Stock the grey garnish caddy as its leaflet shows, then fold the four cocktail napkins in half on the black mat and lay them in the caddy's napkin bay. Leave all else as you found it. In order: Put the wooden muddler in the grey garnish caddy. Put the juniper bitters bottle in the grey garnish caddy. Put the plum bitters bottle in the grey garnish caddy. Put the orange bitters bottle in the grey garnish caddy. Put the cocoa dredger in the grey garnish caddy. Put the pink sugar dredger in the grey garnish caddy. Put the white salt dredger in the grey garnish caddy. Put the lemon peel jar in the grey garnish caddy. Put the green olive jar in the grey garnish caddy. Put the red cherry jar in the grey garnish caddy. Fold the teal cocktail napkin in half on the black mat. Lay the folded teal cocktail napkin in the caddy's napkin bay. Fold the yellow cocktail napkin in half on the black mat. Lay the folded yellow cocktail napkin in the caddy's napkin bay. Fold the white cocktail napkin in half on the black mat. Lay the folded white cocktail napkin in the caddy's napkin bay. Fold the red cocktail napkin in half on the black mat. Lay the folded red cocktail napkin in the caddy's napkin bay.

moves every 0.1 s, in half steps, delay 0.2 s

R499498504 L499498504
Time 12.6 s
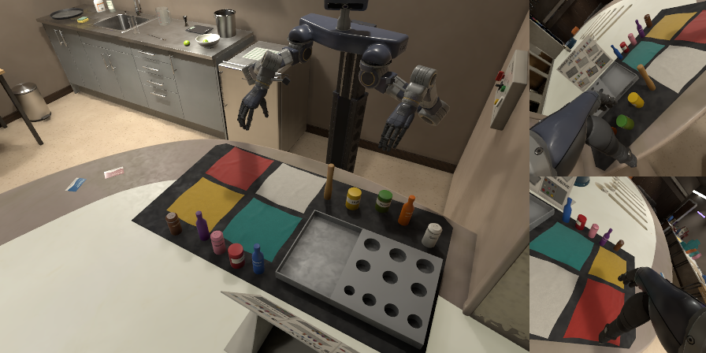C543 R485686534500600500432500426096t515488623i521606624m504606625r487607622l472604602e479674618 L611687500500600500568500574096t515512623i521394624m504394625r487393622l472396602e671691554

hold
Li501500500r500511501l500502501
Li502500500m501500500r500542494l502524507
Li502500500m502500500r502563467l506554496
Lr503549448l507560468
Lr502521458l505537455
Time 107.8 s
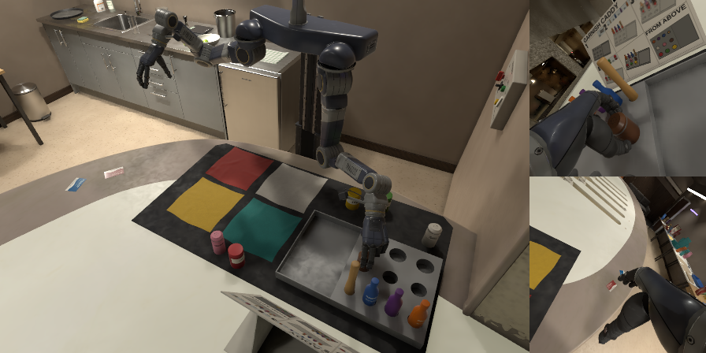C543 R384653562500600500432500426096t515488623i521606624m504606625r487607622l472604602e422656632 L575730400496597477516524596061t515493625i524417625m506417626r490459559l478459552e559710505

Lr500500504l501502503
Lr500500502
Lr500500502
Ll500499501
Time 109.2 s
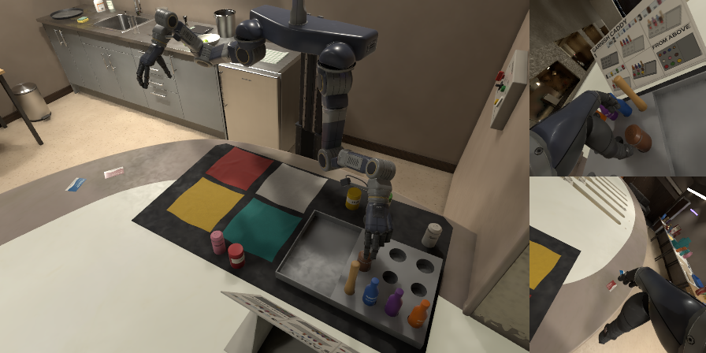C543 R384653562500600500432500426096t515488623i521606624m504606625r487607622l472604602e422656632 L575711400497597476516524596073t514497625i524409625m506410625r490459566l479461559e561708496

L418482515504512499500
L405494517505514497500
L401500518507516497500
L403500518506516499500
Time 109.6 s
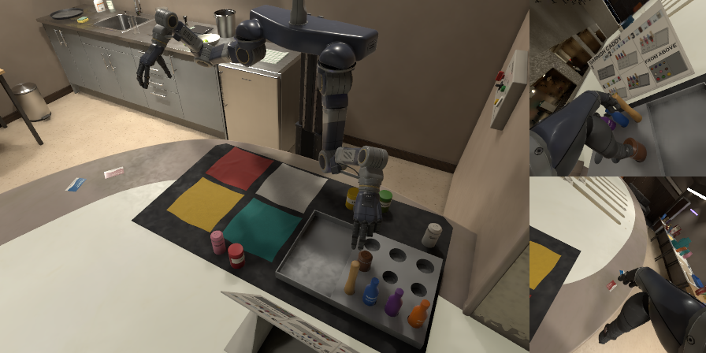C543 R384653562500600500432500426096t515488623i521606624m504606625r487607622l472604602e422656632 L563704402496598479522521595073t514497625i524409625m506410625r490459566l479461559e560708495

L405500519504514499500
L403500516504514499500
L403500516504516499500
L403498516504516499500
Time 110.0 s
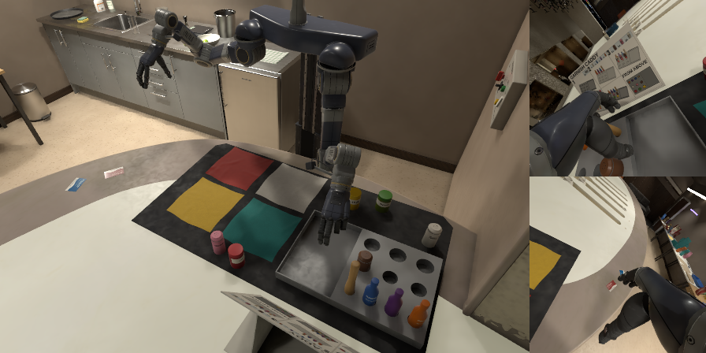C543 R384653562500600500432500426096t515488623i521606624m504606625r487607622l472604602e422656632 L541704406496599483533517593073t514497625i524409625m506410625r490459566l479461559e557708496

L403498518506514499500
L403498518507514497500
L403500516505514497500
L403500516504516499500
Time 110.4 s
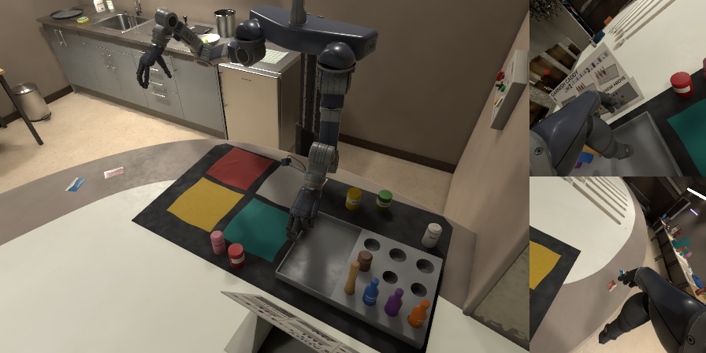C543 R384653562500600500432500426096t515488623i521606624m504606625r487607622l472604602e422656632 L519704410496599488544513589073t514497625i524409625m506410625r490459566l479461559e553707494

L405498517504516499500
L405498519504514499500
L403498518506514499500
L403498516506514499500
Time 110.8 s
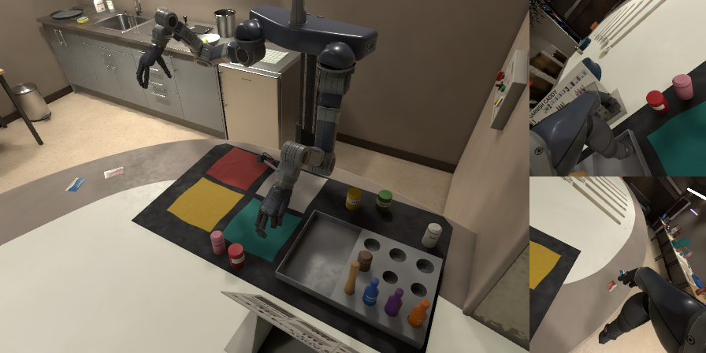C543 R384653562500600500432500426096t515488623i521606624m504606625r487607622l472604602e422656632 L497704414497600492554508584073t515497625i524409625m506410625r490459566l479461559e548704488

L403500516504514499500
L405500517504514499500e463472471
L409498518504514499500
L420500515504514499500
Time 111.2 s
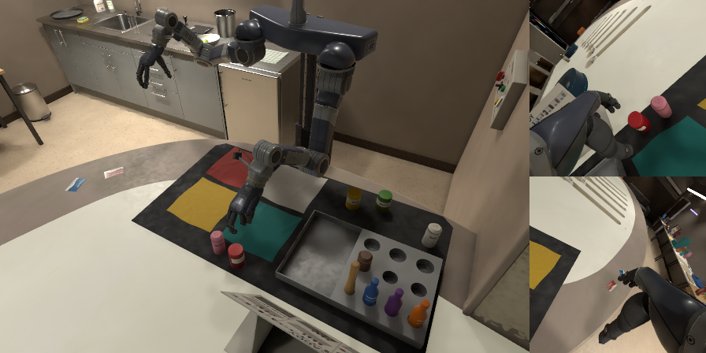C543 R384653562500600500432500426096t515488623i521606624m504606625r487607622l472604602e422656632 L475704418499600497563503578073t515497625i524409625m506410625r490459566l479461559e539699482

L435504512502512500500
L454512508502508500500
L477526506
L491538502
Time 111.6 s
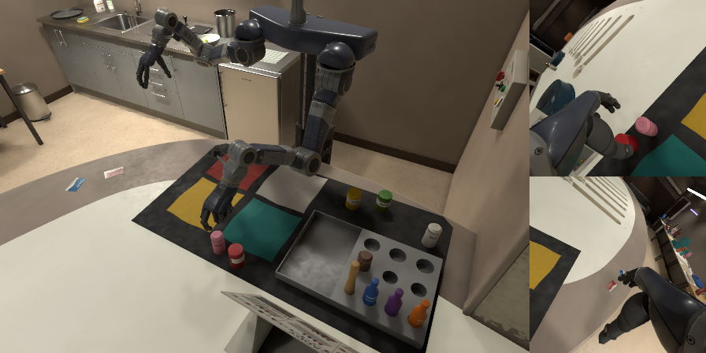C543 R384653562500600500432500426096t515488623i521606624m504606625r487607622l472604602e423656632 L456705421500600500571500571073t515497625i524409625m506410625r490459566l479461559e530693477

L500544502
L502544500
L504544501
L504544501
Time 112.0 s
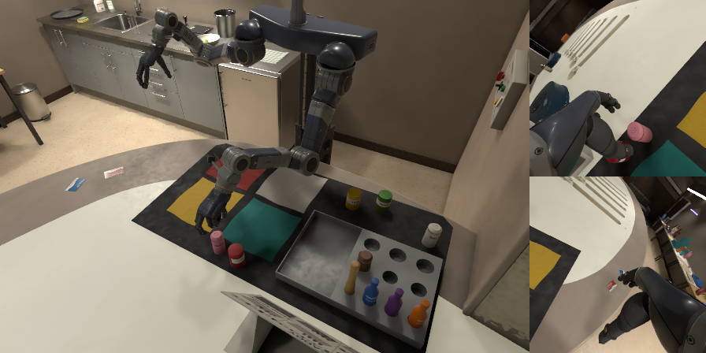C543 R384653562500600500432500426096t515488623i521606624m504606625r487607622l472604602e423656632 L453713422501600500571499570073t515497625i524409625m506410625r490459566l479461559e531694479

L504542501
L504542501
L504544501
L502540500
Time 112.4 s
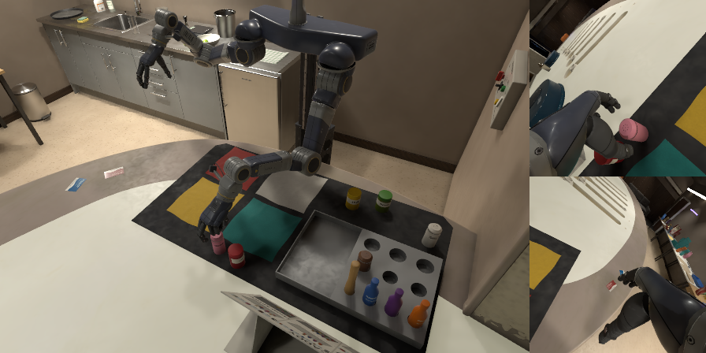C543 R384653562500600500432500426096t515488623i521606624m504606625r487607622l472604602e423656632 L453724422500600500571499570073t515497625i524409625m506410625r490459566l479461559e533697482

L504530501
L504518501
hold
L502500500
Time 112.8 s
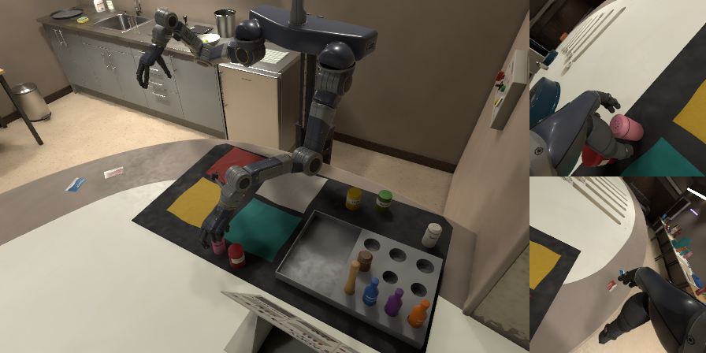C543 R384653562500600500432500426096t515488623i521606624m504606625r487607622l472604602e423656632 L453731422500600500571499570073t515497625i524409625m506410625r490459566l479461559e534698483

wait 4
L504498499
hold
hold
hold
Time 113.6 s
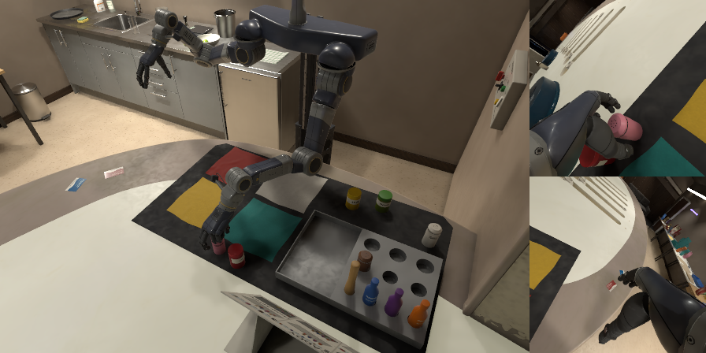C543 R384653562500600500432500426096t515488623i521606624m504606625r487607622l472604602e422656632 L453732422500600500571500570073t515497625i524409625m506410625r490459566l479461559e534699484

Lt500497500i500505500m500505500
hold
L504500501t500496500i500505500m500505500
Lt500497500i500505500m500505500
Lt500497500i500505500m500505500
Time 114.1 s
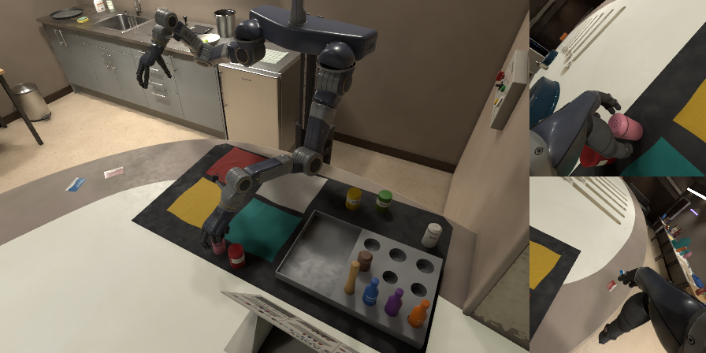C543 R384653562500600500432500426096t515488623i521606624m504606625r487607622l472604602e422656632 L453732422500600500571500570065t515494625i524414625m506414625r490459566l479461559e534699484

Lt500497500i500505500m500505500
Lt500496500i500505500m500505500
Li500505500m500505500
Lt500496500i500505500m500505500
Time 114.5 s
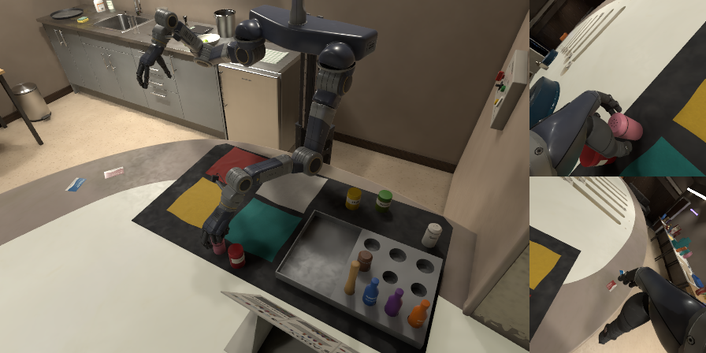C543 R384653562500600500432500426096t515488623i521606624m504606625r487607622l472604602e422656632 L453732422500600500571500570055t515491625i524421625m506421625r490459566l479461559e534699484

Lt500496500i500505500m500505500
Lt500496500i500505500m500505500
Lt500495500i500505500m500505500
Lt500495500i500505500m500505500
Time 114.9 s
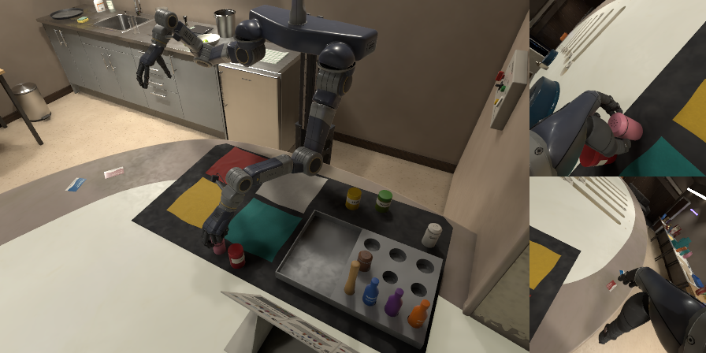C543 R384653562500600500432500426096t515488623i521606624m504606625r487607622l472604602e422656632 L453732422500600500571500570045t515487625i524426625m506426625r490459566l479461559e534699484

Lt500495500i500502500m500505500
Lt501493499i499503499m500502499
Lt501486498i499506499m500505498r500500497l500500498
Lt502479495i499510497m500509496l501500497
Lr500500497
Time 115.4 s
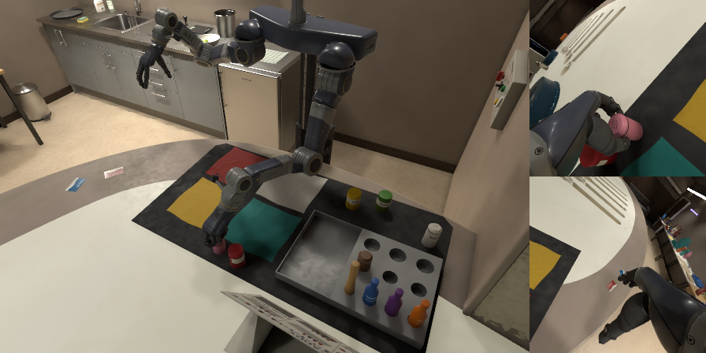C543 R384653562500600500432500426096t515488623i521606624m504606625r487607622l472604602e423656632 L453732422500600500571500570039t515484625i524429626m506430626r490459566l479461559e534699484

Lt501479495i499512497m500511496r500500497l501499497
Lm500511497
Lr500500497l500500498
Lr500500497l500500498
